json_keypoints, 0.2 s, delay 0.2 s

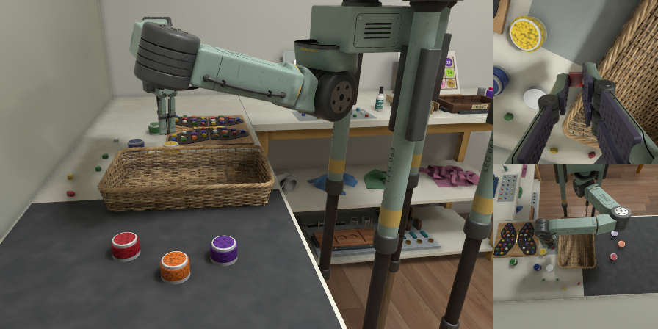R 570 -246 115, 1 1 -100, -37 93 1, 14. Base. Camera 562 775 437, -19 -90 -40, -98 21 0
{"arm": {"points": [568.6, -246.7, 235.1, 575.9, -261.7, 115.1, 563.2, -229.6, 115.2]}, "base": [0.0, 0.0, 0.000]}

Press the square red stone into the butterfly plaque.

{"arm": {"points": [497.5, -326.1, 234.7, 500.0, -335.6, 114.7, 496.0, -315.7, 114.7]}, "base": [-0.1, 0.0, 0.000]}
